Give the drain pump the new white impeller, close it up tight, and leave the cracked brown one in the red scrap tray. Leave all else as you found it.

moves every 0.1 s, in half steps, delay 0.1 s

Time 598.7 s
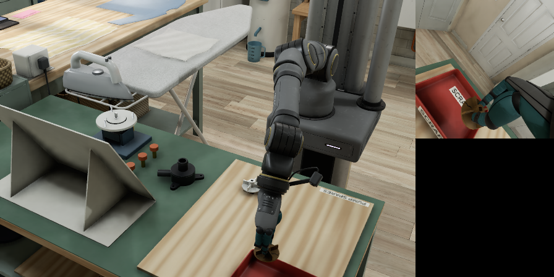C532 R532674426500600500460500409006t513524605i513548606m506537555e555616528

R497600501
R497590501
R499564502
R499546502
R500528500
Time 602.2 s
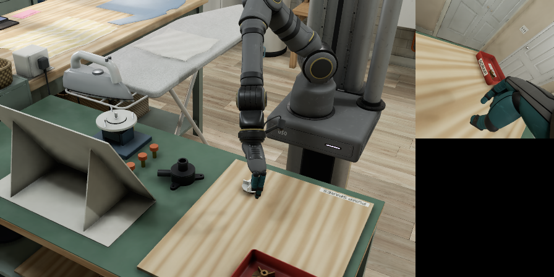C532 R532681487499600500509500400016t513519605i513559606m505537562e535595583

R499532604501470498500
R499532566501480498500
R500522533
hold
hold
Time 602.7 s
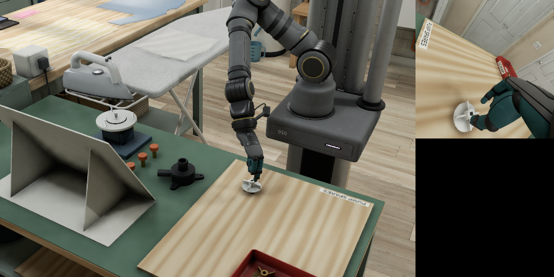C532 R532686505499600499526500403016t513519605i513559606m505537562e532601597

hold
hold
R500510500
R500520500501500498500
R500530500
R498530499
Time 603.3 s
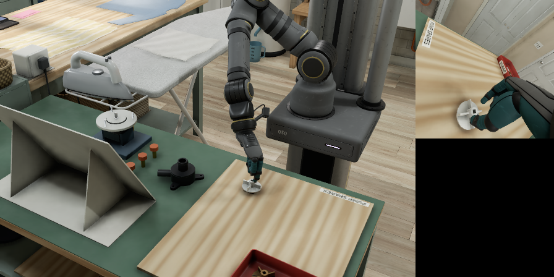C532 R532688505500600500526500404016t513519605i513559606m505537562e531603596

R498526499
R498518499
hold
R500504500
hold
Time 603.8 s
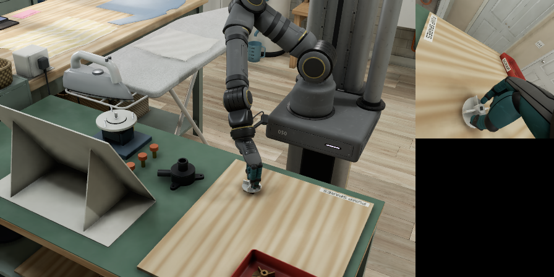C532 R532693505500600500526500404016t513519605i513559606m505537562e530604595

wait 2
Rt500506500i500494500
hold
Rt500506500i500494500
Rt500506500i501493500
Rt500505500i501494500
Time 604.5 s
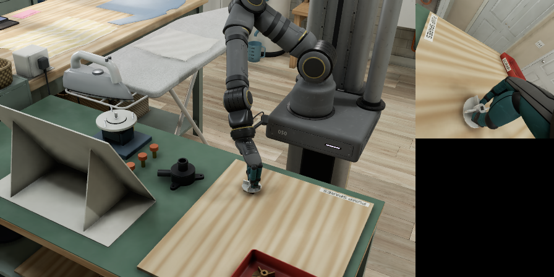C532 R532693505500600500526500404007t513525605i513554606m505537562e530604595

Ri500497500
Rt500505498i500495498
Rt501509497i501491497m500500498
Rt501512496i502488496m501500497
hold
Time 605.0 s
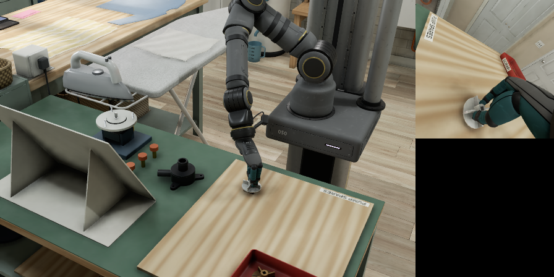C532 R532693505500600500526500404004t513527605i513551606m505537561e530604595

R497490501t501512496i502488496m500500497
R491474505m500500497
R474452516
R446434534
R418426549500498500500m500500497
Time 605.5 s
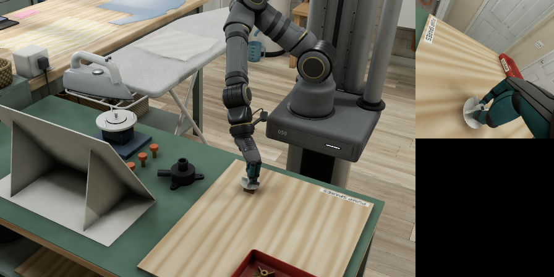C532 R530688506500600500526500404003t513528604i513551606m505537557e531603600

R401426563
R392432568
R388438570m500500498e505530549
R386444569
R385450571
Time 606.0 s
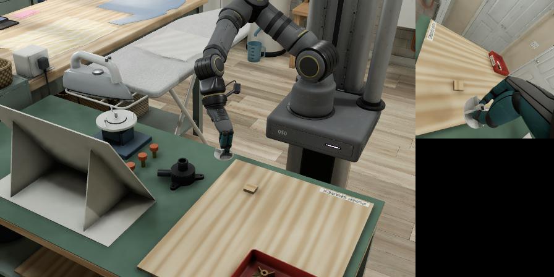C532 R508673520500600500527500404003t513528604i513551606m506537554e534609613

R385456573
R383464572
R392478568
R411500555
R440512537
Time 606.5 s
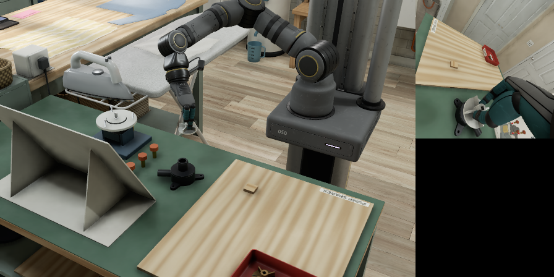C532 R484665535501600500527499404003t513528604i513551606m506537553e531614613

R469512518
hold
hold
R498500499
hold
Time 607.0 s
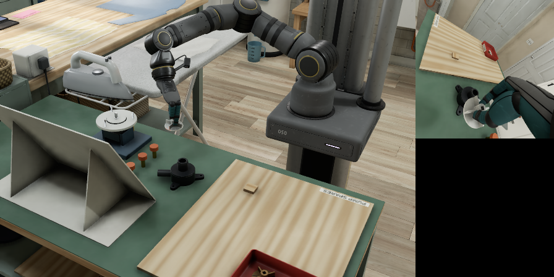C532 R479667539500600500527500404003t513528604i513551606m506537553e530616612

hold
B500497500
B500487500
B500472499
B499457499
B499446499
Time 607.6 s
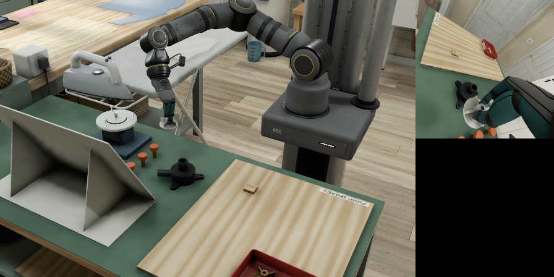C532 R470667544500600500527500404003t513528604i513551606m506537553e521616617

B499439499
R498500499500498500500 B500436498
B500436498
B499441499
B499450499
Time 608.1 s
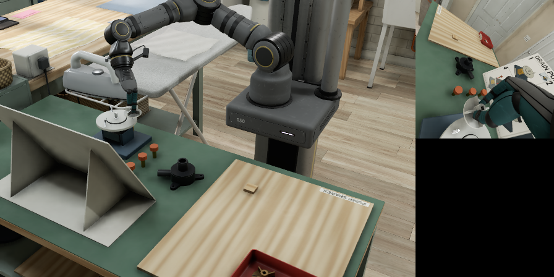C532 R442667560500600500527500404003t513528604i513551606m506537553e494616632

B499462499
B500477500
R504498495
hold
hold
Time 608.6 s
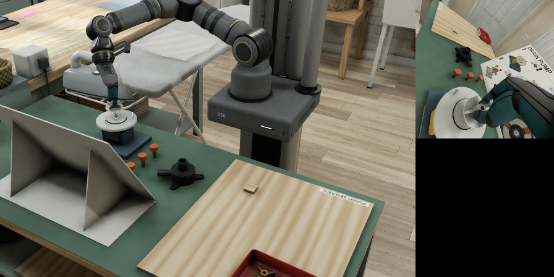C532 R433667566500600500527500404003t513528604i513551606m506537553e485616638

hold
hold
hold
hold
R502510496500504500500
R502520492500508500500
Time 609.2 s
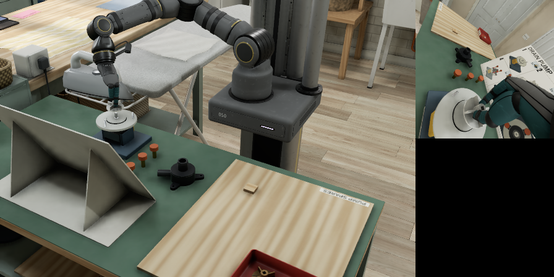C532 R434667565500600500527500404003t513528604i513551606m506537553e485616638

R502522492
R502516496
R501510498
R500508500
R501508498
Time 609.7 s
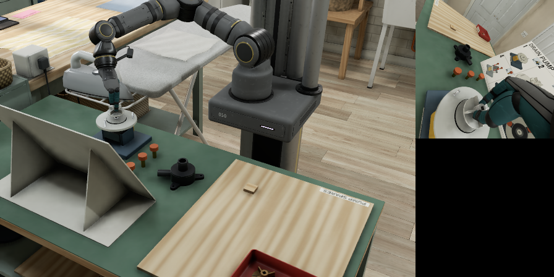C532 R434671565500600500524500403003t513528604i513551606m506537553e485617638

R501508498
hold
hold
hold
R498504499
R498510499
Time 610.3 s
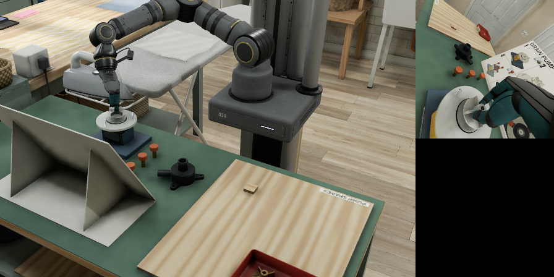C532 R434672564500600500524500403003t513528604i513551606m506537553e485617638

R498514499
R501516498
R501514498
R501510498
R500506500
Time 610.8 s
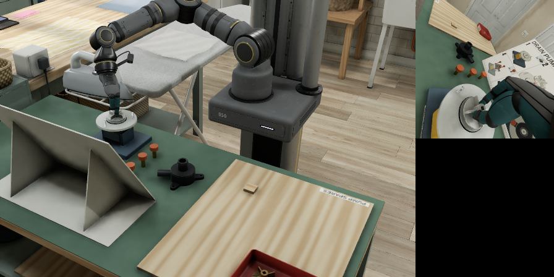C532 R434675564500600500524500403003t513528604i513551606m506537553e484618638

hold
hold
Rt501505499i501493498
R501500498t500499500i500499500
Ri500501500
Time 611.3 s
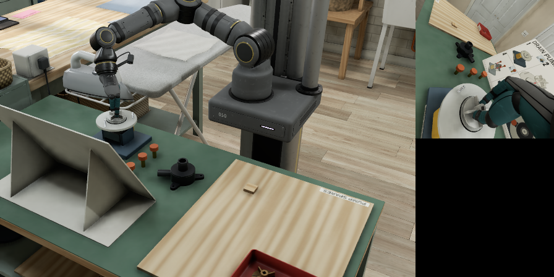C532 R434675565500600500524500403005t513527605i513551606m506537553e484618639

Rt500499500i500502500
R498500499t500499500i500502500
Rt500498500i500503500
Rt500492500i500508500m500500503
Rt500487500i500512500
Rt500490500m500500506
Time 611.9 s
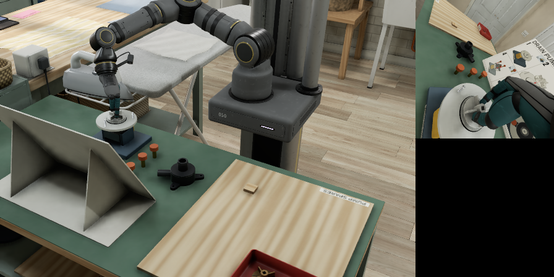C532 R434675565500600500524500403013t513522605i513558606m506537555e484618639

Rm500500505
Rm500500505
Rt500499500
Rm500500502
hold
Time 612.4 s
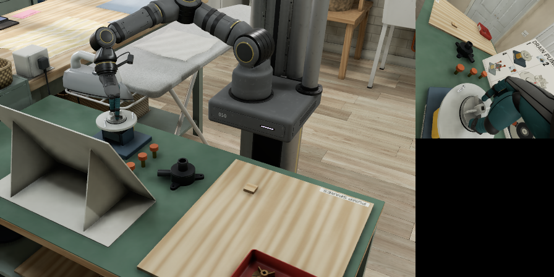C532 R434675564500600500524500403025t512513605i513566606m506537562e484618639

R501490498
R501476498
R508462488500506500500
R522450473500518500500
R544448446500540500500
R567454417500566500500
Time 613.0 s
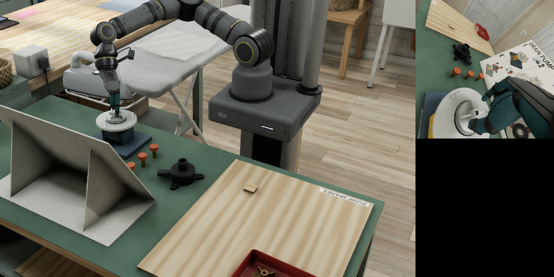C532 R436669562500600500518500402025t512513605i513566606m506537562e487612639

R587468398500588500500
R602482390500602500500e605346415
R606496396500602500500e626350377
R603506407498596499500e637376351
R595514419498588499500e640412343
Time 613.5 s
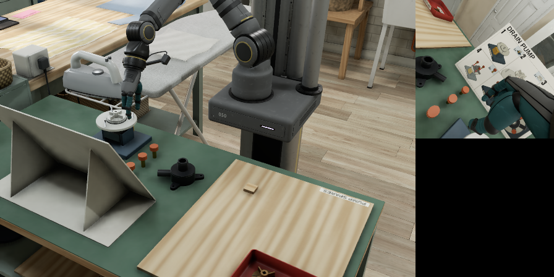C532 R455663541500600501455501411025t512513605i513566606m506537562e509583620

R584516432497580501500e619448369
R578514440499572502500e580478408
R573514446499568502500e530496443
R575526445497574501500
R582546442497586501500
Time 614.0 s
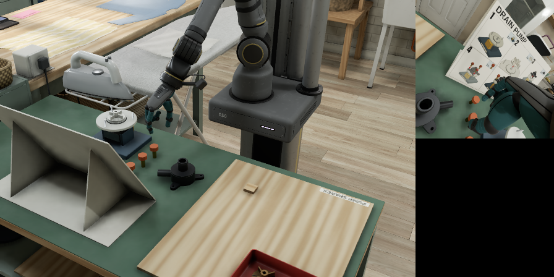C532 R473667528501600501414502448025t512513605i513566606m506537562e523577600

R575562445498586504500
R557570461499574502500
R533560478499550502500
R515536492499526502500
hold
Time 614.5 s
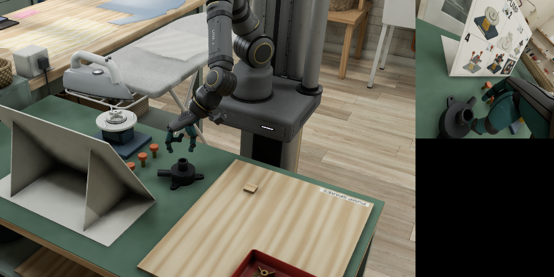C532 R485680519500600500400500498025t512513605i513566606m506537562e510586584

R500502500500502500500
hold
hold
R499510502
R499520502
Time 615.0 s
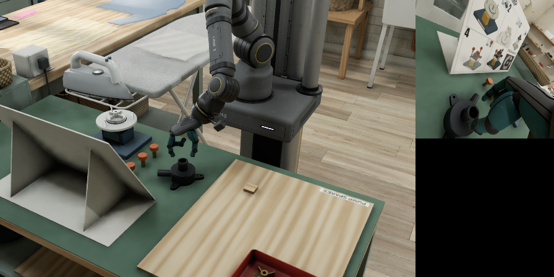C532 R486681519500600500400500500025t512513605i513566606m506537562e510586584

R499534502
R497538501
R497534501
R499522502
hold
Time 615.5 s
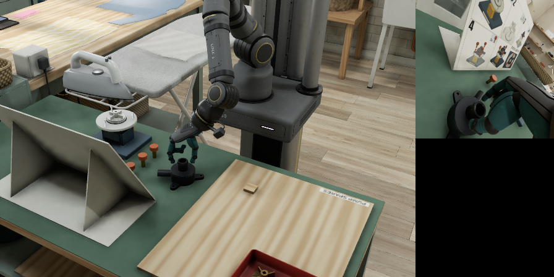C532 R485687519500600500400500500025t512513605i513566606m506537562e508588581

R500504500
hold
hold
hold
Rt500503500i499496500
Rt500506500i499494500
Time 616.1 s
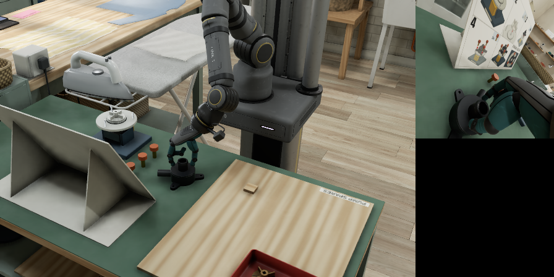C532 R486688519500600500400500500025t513514605i513565606m506537562e507589580

Ri500493500
Rt500505500i500492500
Rt500505500i500492500
Rt500505500i500492500
Rt500503499i500494498
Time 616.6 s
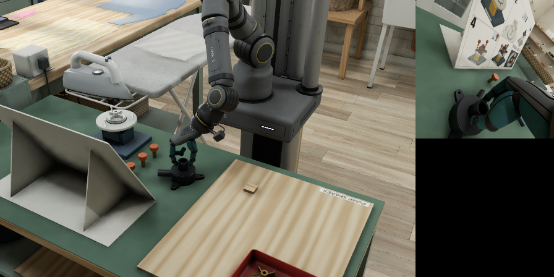C532 R485688519500600500400500500015t513519605i512557607m506537562e507589580

Rt501507498i502491497m500500499
Rt501512497i502488496m500500497
Rt501513497
R497496501t501513497i502488497m500500497
R496478503m500500497
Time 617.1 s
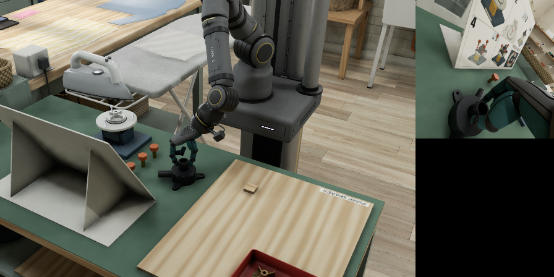C532 R486688519500600500400500500014t513519605i513555606m506537559e507589580

R489454508
R470426525500502500500
R446406547i501488496m500500497
R423402567
R409410578
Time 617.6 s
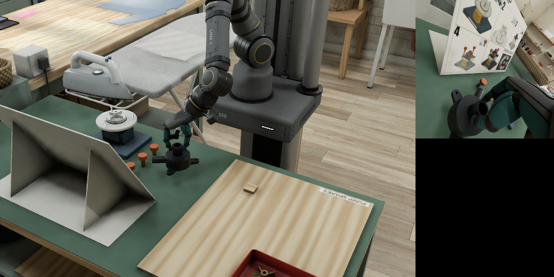C532 R478674525500600500400500501013t512520604i513555606m506537555e515581591

R401422585m500501498
R395432589
R393440593
R389448595
R389456597
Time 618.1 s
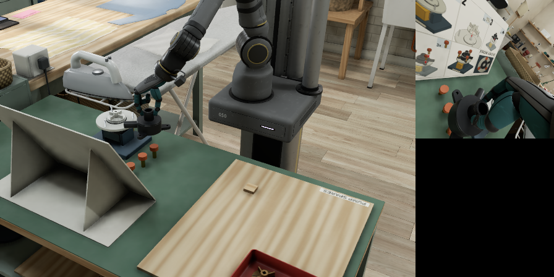C532 R459660542500600500400500501014t512520604i513555606m506538553e526576600

R389466597
R397482588
R412498577502502501500
R435514555
R459524534e466508515
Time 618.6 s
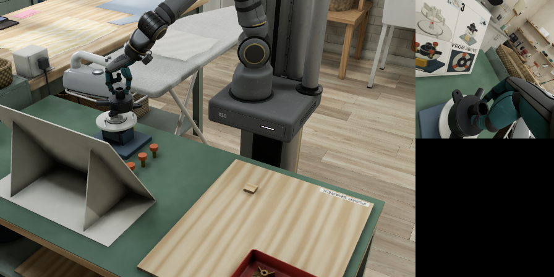C532 R436656562501600500400501501014t512520604i513555606m506538553e522577604

R481520515
R493510505
hold
hold
R498508499500510500500
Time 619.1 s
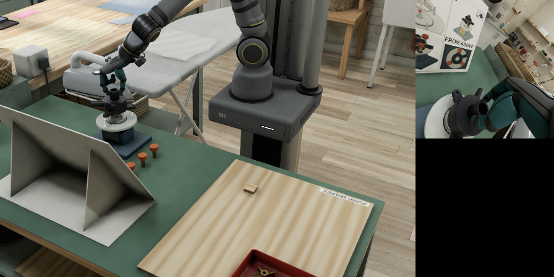C532 R434658565500600500400500501014t512520604i513555606m506538553e519578605

R496514498500518500500
R497516496
R497514496500510500500
R498510499
R500508500
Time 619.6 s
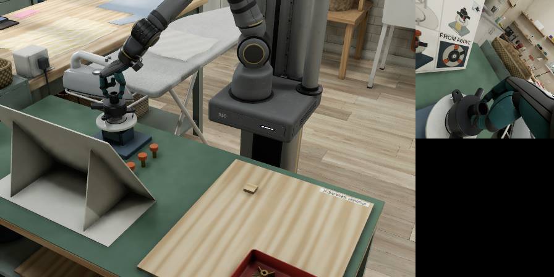C532 R433661564500600500401500510014t512520604i513555606m506538553e516578605

R500506500
R500506500
hold
hold
hold
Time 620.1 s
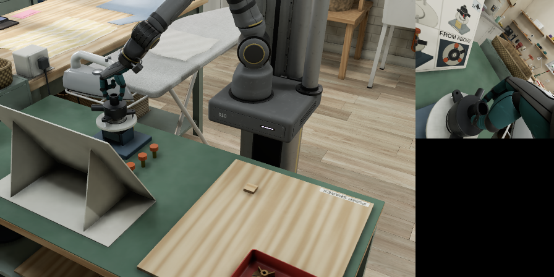C532 R433662564500600500401500510014t512520604i513555606m506538553e516579605

R499508497
R499516497
R501522498
R500520500
R500516500
R498512499
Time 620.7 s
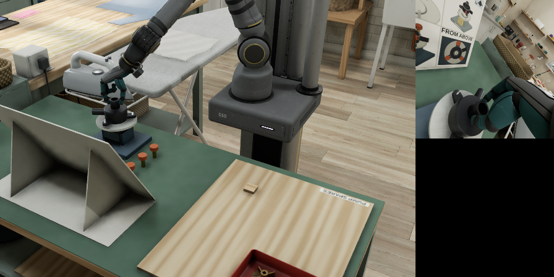C532 R433666564500600500401500510014t512520604i513555606m506538553e514579604

R498508499
Rt502512497
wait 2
Rt501506499i501494499
Rt499500500i500501500
R500500500t500499500
Rt500499500i500501500
Rt500498500i500502500
Rt500497500i500503500
Rt500493500i500509500m500499503
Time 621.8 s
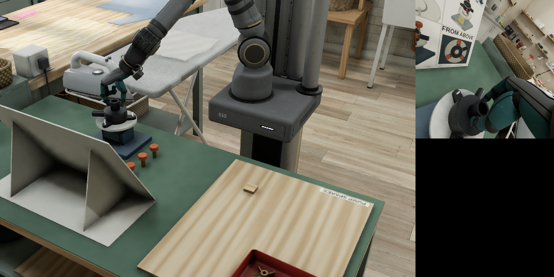C532 R433667564500600500401500510018t512517604i513558606m506538553e514580604

Rt500496500i500507500m500500505
Rt500499500m500500505
Rm500500505
R498492499m500499504
R498480499m500499504
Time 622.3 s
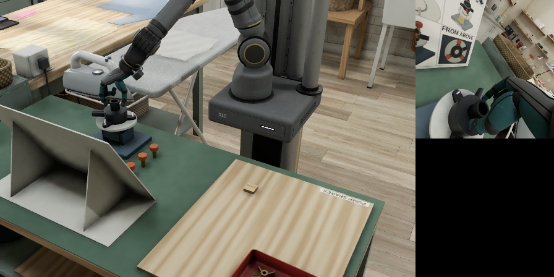C532 R433667564500600500401500510025t512514604i513565606m506537559e514580604

R504466497500494500500
R513462495500484500500
R532468489500464500500
R559484480498440499500
R574500471498424499500
